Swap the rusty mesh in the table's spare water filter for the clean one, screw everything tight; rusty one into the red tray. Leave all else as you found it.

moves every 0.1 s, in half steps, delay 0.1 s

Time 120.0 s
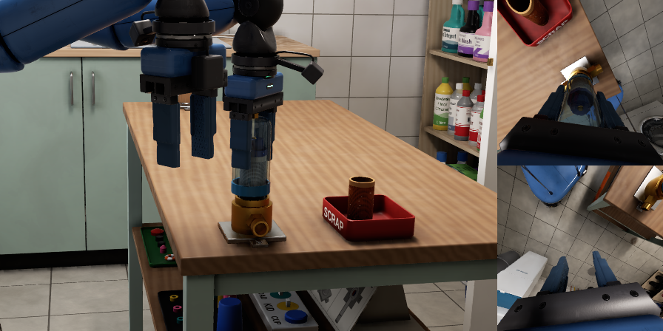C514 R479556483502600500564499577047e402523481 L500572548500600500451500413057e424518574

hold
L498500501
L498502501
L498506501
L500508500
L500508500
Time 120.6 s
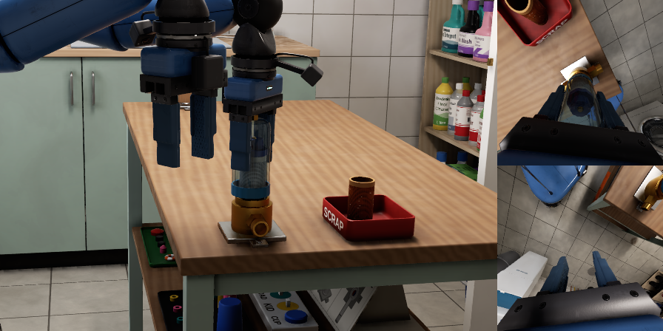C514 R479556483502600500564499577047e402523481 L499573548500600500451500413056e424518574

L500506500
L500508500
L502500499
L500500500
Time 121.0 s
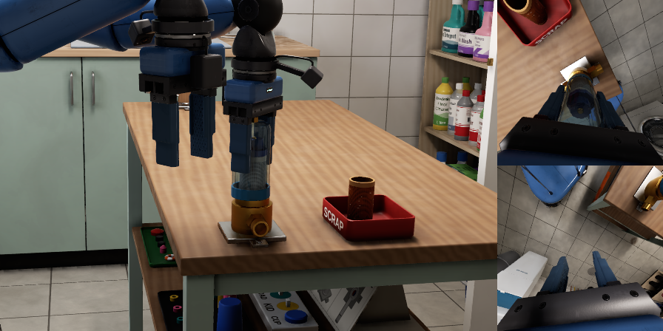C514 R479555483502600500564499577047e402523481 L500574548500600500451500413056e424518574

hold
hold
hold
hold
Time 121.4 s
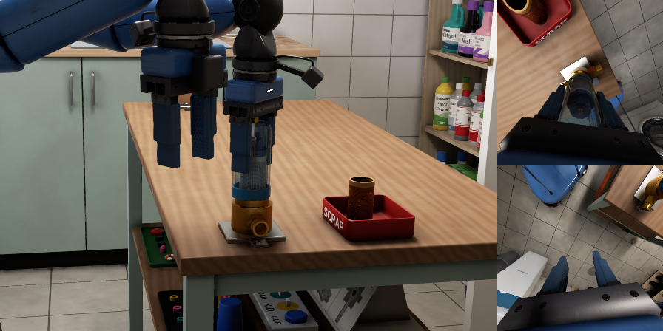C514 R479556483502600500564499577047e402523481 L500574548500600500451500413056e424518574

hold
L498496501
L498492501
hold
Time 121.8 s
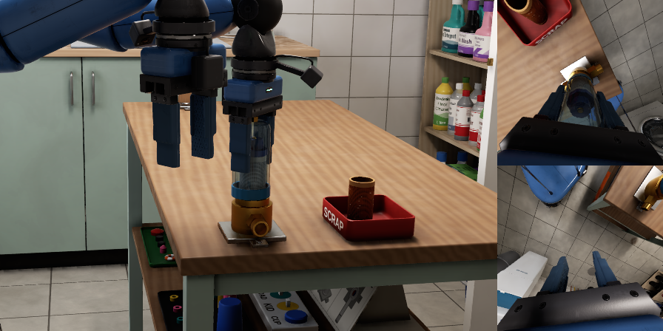C514 R479556483502600500564499577047e402523481 L499573548500600500451500413056e424518574

hold
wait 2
L500500500
L500502500
L500506500
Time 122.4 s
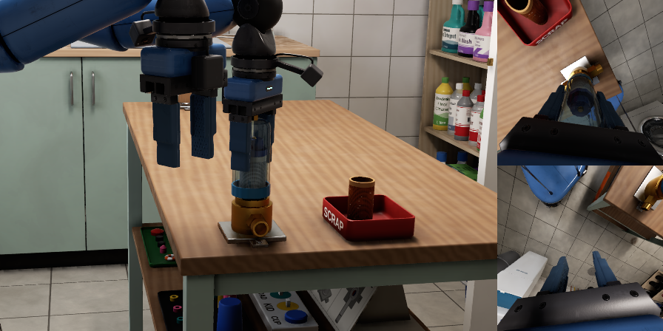C514 R479556483502600500564499577047e402523481 L499573548500600500451500413056e424518574

L498506501
L498506501
hold
L500498500
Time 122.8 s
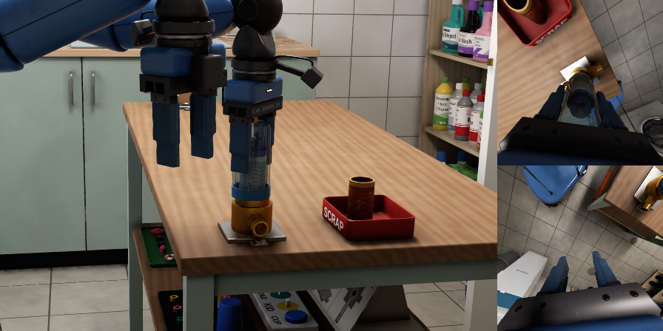C514 R479556483502600500564499577047e402523481 L499574548500600500451500413056e424518574

hold
L500500500
hold
hold
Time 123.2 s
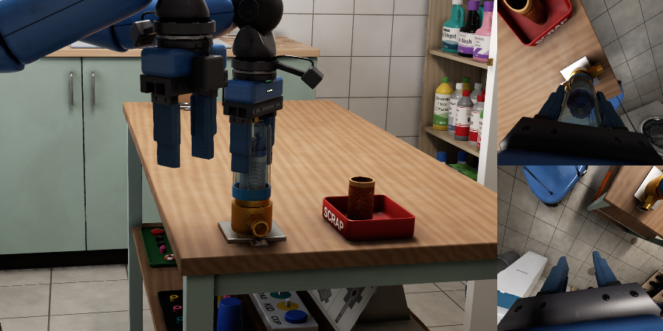C514 R479556483502600500564499577047e402523481 L500574548500600500451500413056e424518574

hold
L497494499
L497490499
hold
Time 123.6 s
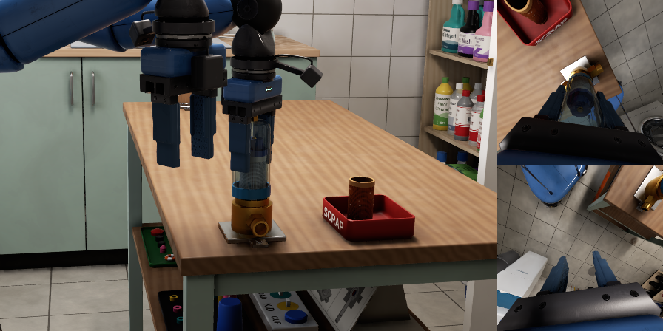C514 R479556483502600500564499577047e402523481 L499573548500600500451500413056e424518574

hold
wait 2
L498500501
L498504501
L498506501
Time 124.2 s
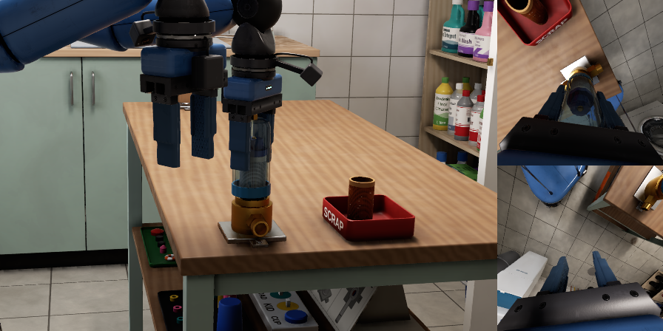C514 R479556483502600500564499577047e402523481 L499573548500600500451500413056e424518574

L498506501
L498506501
L498506501
hold
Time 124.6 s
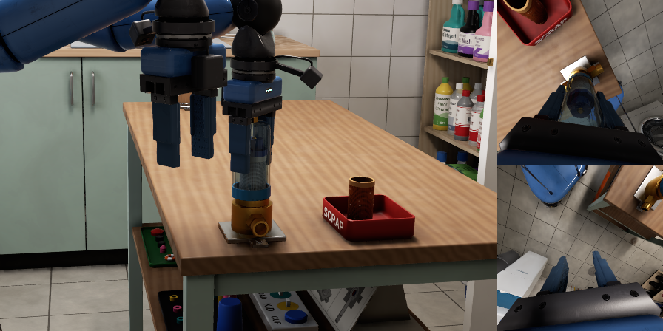C514 R479556483502600500564499577047e402523481 L499574548500600500451500413056e424518574

L500500500
hold
hold
hold
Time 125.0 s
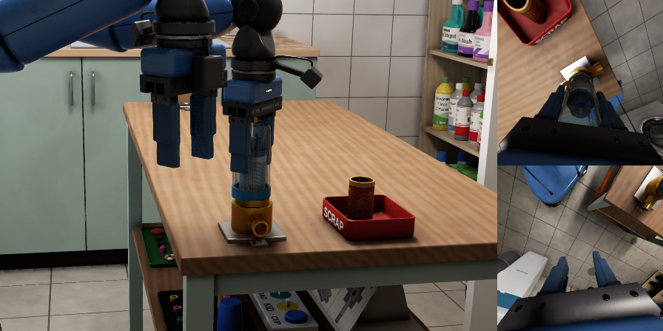C514 R479556483502600500564499577047e402523481 L499574548500600500451500413056e424518574

hold
hold
L498494501
L497490502
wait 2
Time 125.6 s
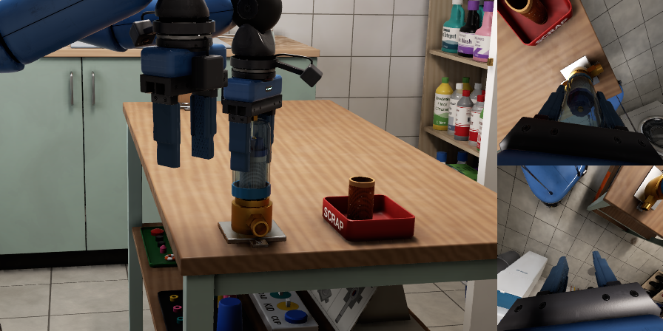C514 R479556483502600500564499577047e402523481 L499573548500600500451500413056e423518574

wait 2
L497500502
L497502502
L497506502
L497508502
L497508502
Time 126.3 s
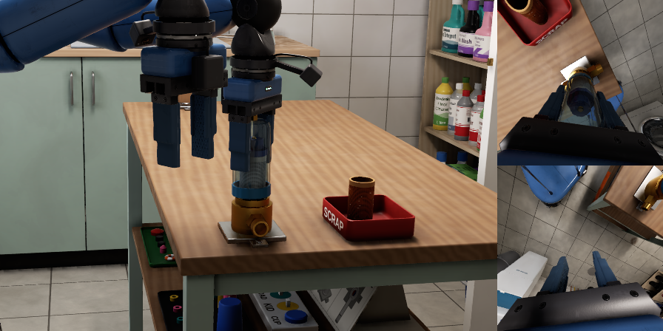C514 R479556483502600500564499577047e402523481 L499573548500600500451500413056e423518574

hold
L498498501
hold
hold
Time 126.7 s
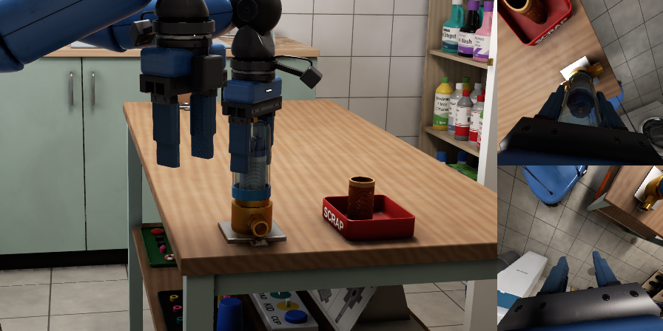C514 R479556483502600500564499577047e402523481 L499574548500600500451500413056e424518574

hold
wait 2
L497494502
L495490503
L495492503
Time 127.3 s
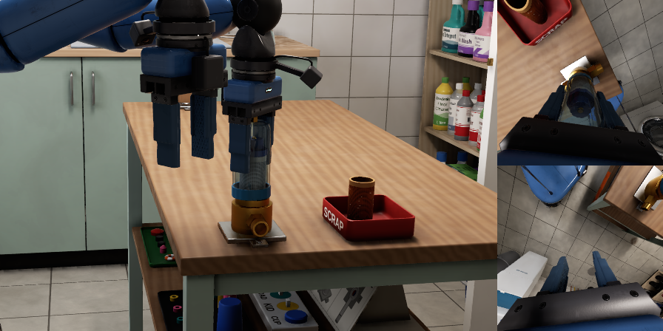C514 R479556483502600500564499577047e402523481 L499573548500600500451500413056e424518574

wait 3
L495498503
L495502503
L495506503
L495508503
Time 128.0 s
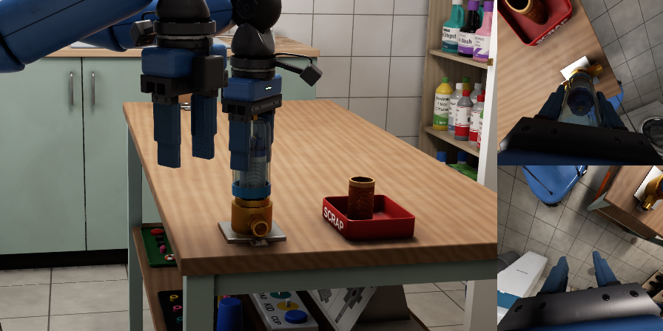C514 R479556483502600500564499577047e402523481 L499573548500600500451500413056e423518574

L495508503
L497496502
hold
hold
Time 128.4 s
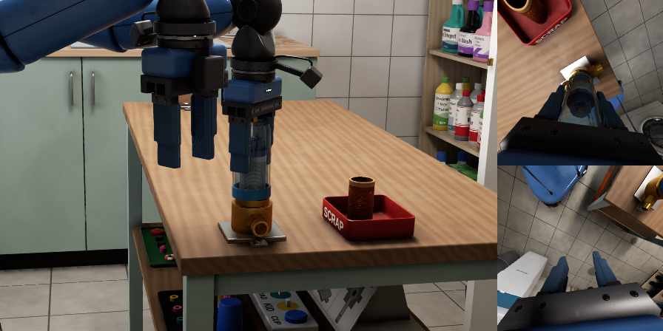C514 R479556483502600500564499577047e402523481 L499573548500600500451500413056e423518574

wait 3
L495500503
L495502503
L495506503
L495508503
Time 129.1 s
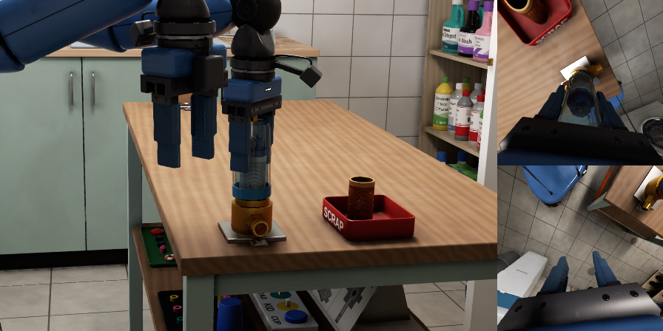C514 R479556483502600500564499577047e402523481 L499573548500600500451500413056e423518574

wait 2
L495506503
L495508503
L497508502
L498508501
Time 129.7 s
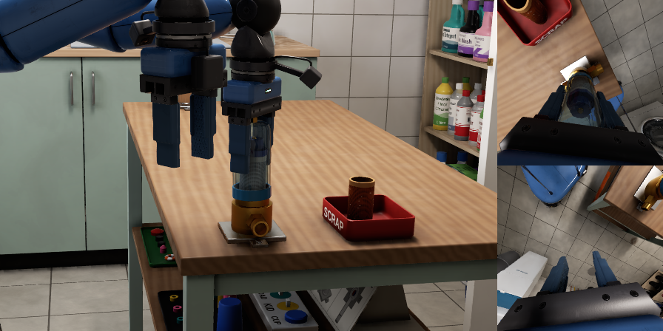C514 R479556483502600500564499577047e402523481 L499574548500600500451500413056e423518574

hold
hold
L497508502500502500500
hold
L499506503501500502500
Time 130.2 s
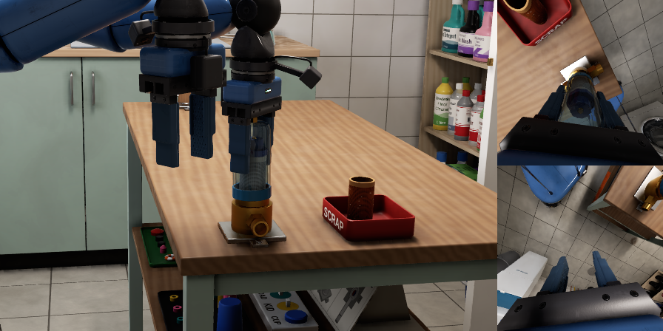C514 R479556483502600500564499577047e402523481 L499574548501600500450500413056e423518574

L497506502
hold
L496506500
L497504499501502502500
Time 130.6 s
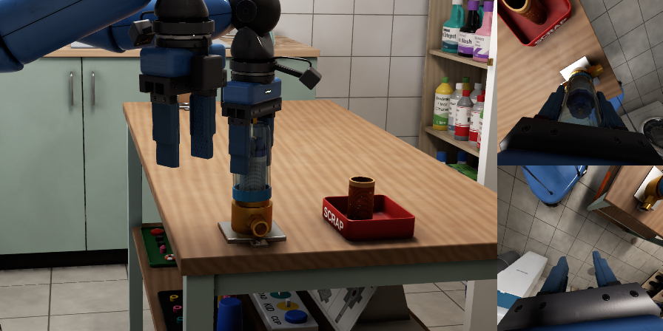C514 R479556483502600500564499577047e402523481 L499574548501600500450500413056e423518574

L497504499
hold
L498506501
L498508501
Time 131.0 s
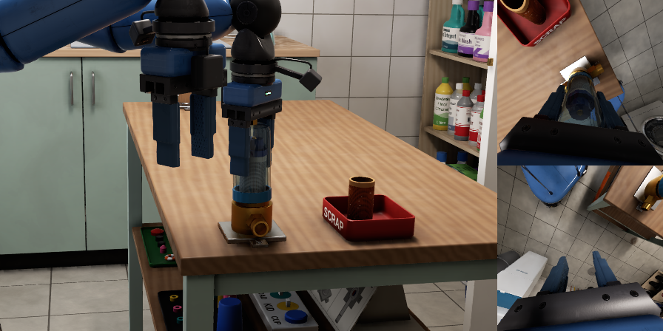C514 R479556483502600500564499577047e402523481 L499575548500600501449501414056e424518574

L498508501500500500500
hold
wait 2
L499506503
L501506502
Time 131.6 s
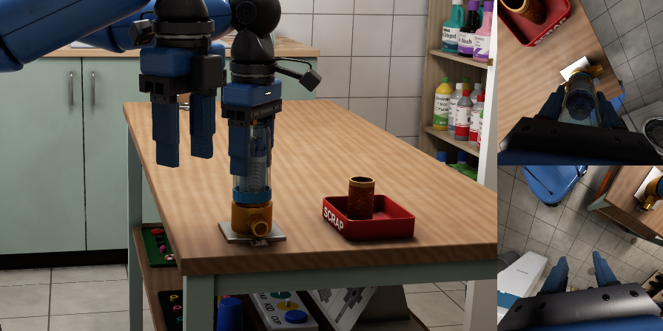C514 R479556483502600500564499577047e402523481 L499575548500600501449501414056e424518574

L500506500
hold
L499506498
hold
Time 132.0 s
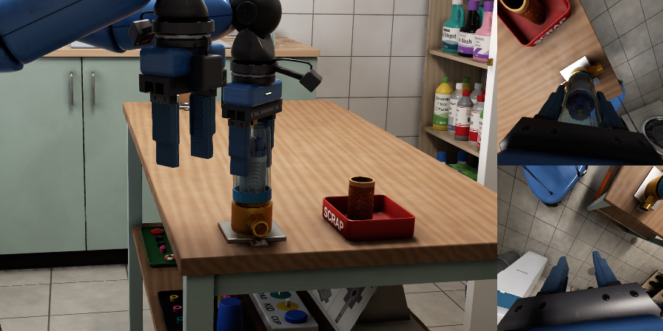C514 R479556483502600500564499577047e402523481 L499575548500600501449501414056e424518574

L497506499
L496506500
L497506502
L498506504
hold
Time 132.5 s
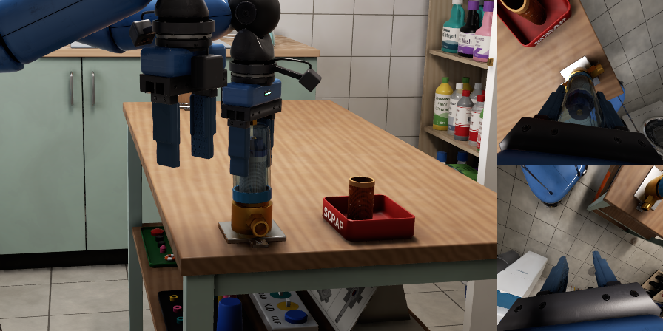C514 R479556483502600500564499577047e402523481 L499575548501600501449501414056e423518574

L496506505
L498506505
L500506504
L502508503
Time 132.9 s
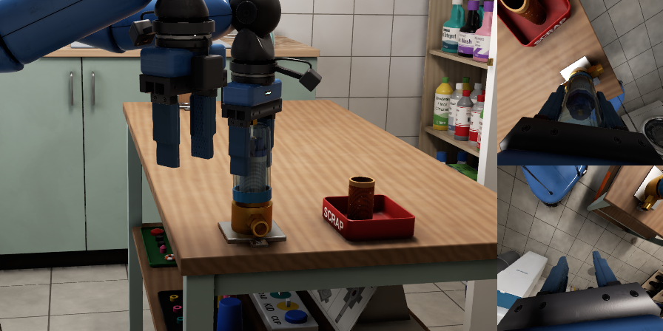C514 R479556483502600500564499577047e402523481 L499575548500600500449500414056e423518574

hold
L501506502
L503506501
L504506500
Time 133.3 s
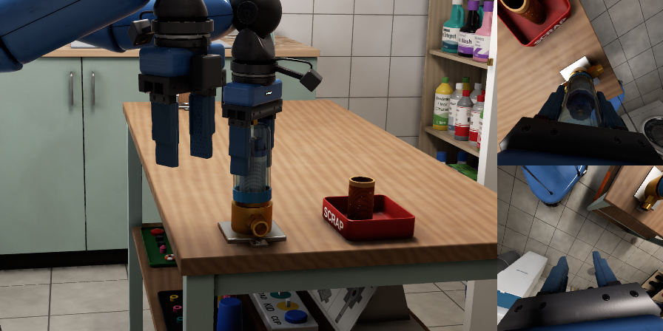C514 R479556483502600500564499577047e402523481 L499575548500600500449500414056e424518574

L503506498
L497506502
hold
hold
L498506504502502499500
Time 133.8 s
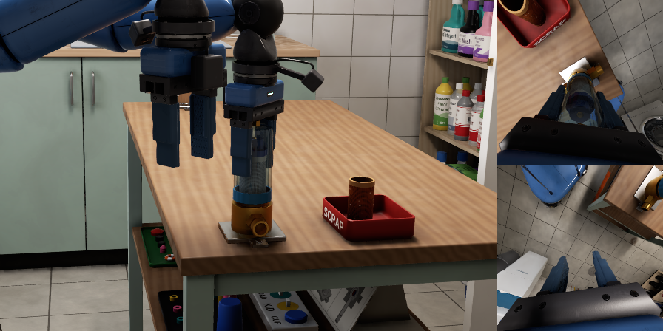C514 R479556483502600500564499577047e402523481 L500575548500600500449500414056e424518574

L499506503
hold
hold
hold
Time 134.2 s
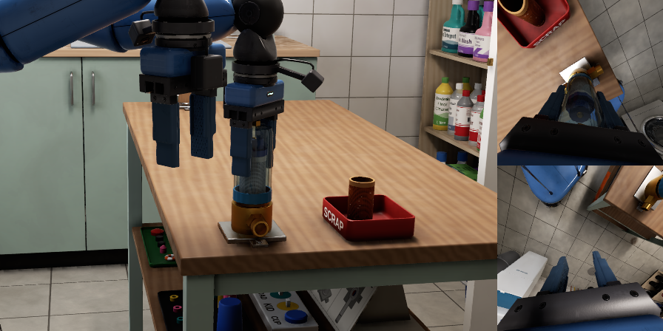C514 R479556483502600500564499577047e402523481 L500575548500600500449500414056e424518574

L500506500
L498506501
L496506500
L493506499
L490506499
L488506500
L486506499
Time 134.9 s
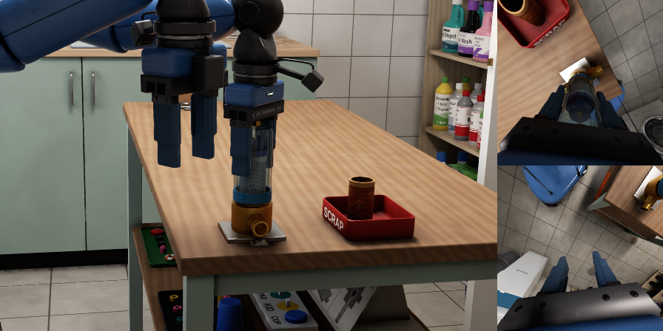C514 R479556483502600500564499577047e402523481 L500575548500600500449500414056e424518574

L484506500
L485506502
L489508501502502499500
L494508501
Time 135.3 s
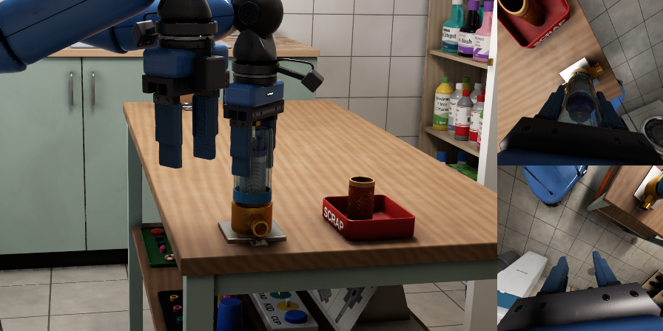C514 R480556483502600500564499577047e402523481 L500575548500600500449500414056e424518574

L498506501
L501506502
L504508502
hold
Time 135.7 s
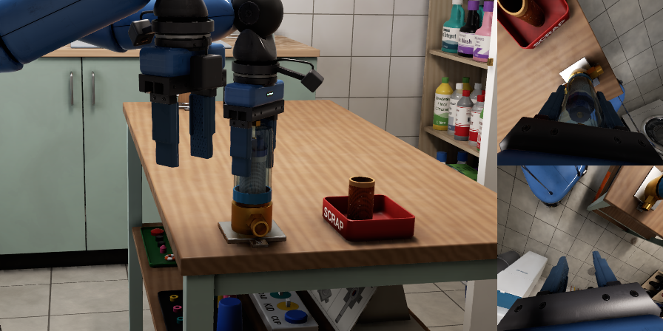C514 R479556483502600500564499577047e402523481 L500575548500600500448500415056e424518574

L505506502
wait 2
L504506502
L505506504
L506506506
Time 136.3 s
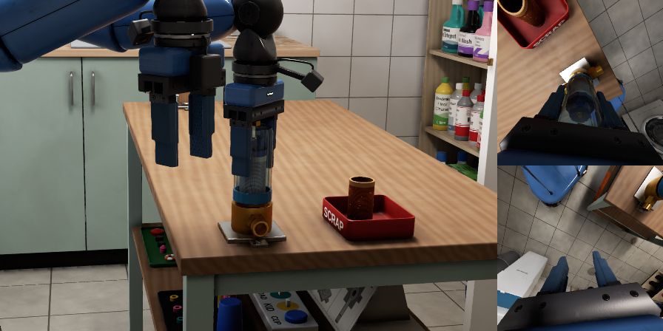C514 R479555483502600500564499577047e402523481 L500575548500600500448500415056e425518574

hold
L507506508
L509506511
hold
L503502501500500500500
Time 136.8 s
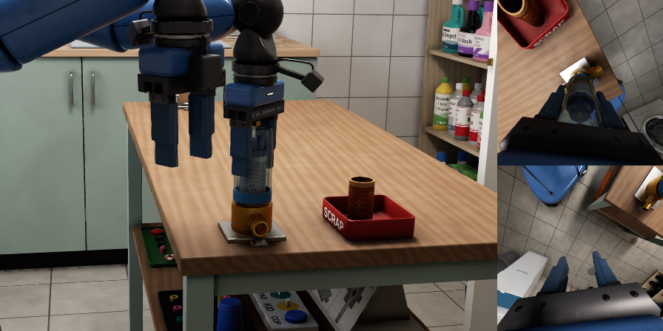C514 R479555483502600500564498577047e402523481 L500575548500600500448500415056e425518574

hold
hold
hold
hold
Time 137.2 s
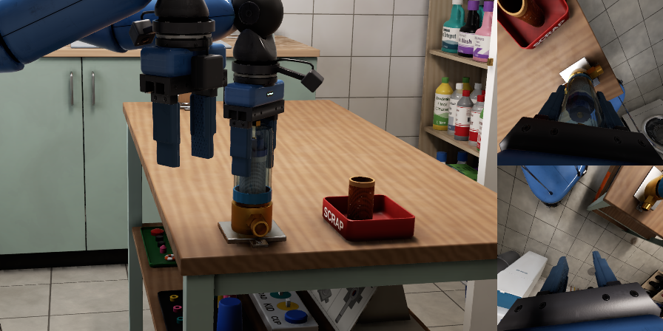C514 R479556483502600500564499577047e402523481 L500575548500600500448500415056e424518574

L502502503500526500500
L502502503500554500500
L502502503500580500500
L502502503500600500500
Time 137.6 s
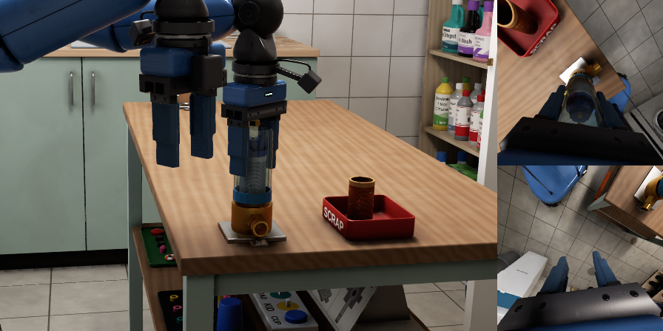C514 R479556483502600500564499577047e402523481 L500575548500600500427500432056e424518574

L502502503500608500500
L502502503500610500500
L502502503500610500500
L502502503500610500500
